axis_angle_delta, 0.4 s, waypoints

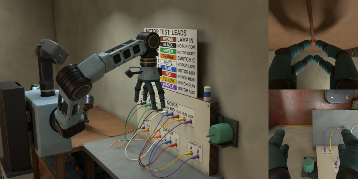R 320 -418 384, 0 0 -100, 0 100 0, 112, tips 19 -66 131, 19 66 131, -19 66 131, -19 -66 131. L 381 637 48, -10 76 -64, -99 -13 0, 8, tips 18 12 130, 19 -12 130, -19 -7 129, -19 8 129. Base. Camera -304 -1501 691, 45 87 -20, 88 -47 -3

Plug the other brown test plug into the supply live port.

right position: 0.0 0.0 0.0; index: 0.0 0.0 0.0; middle: 0.0 0.0 0.0; ring: 0.0 0.0 0.0
left position: 0.1 -0.8 1.6; rotation: 0.53 0.60 0.60 0.2; gripper: 0.0; thumb: 0.0 -0.4 -0.1; index: 0.0 0.6 -0.1; middle: 0.0 0.0 0.0; ring: 0.0 0.0 0.0
base: 0.0 0.0 0.0
